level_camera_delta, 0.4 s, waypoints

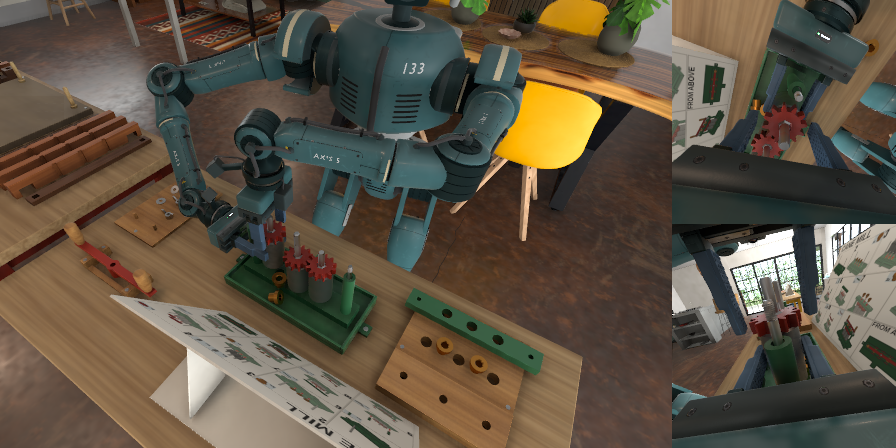R -104 565 483, 85 1 -53, -53 -1 -85, 47. L -102 515 481, 0 100 -1, 38 1 93, 70. Base. Camera 1475, 3 72 70, 100 -5 0

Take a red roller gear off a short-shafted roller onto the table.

R500497500499500499490 L501500501500500500460 B500500500
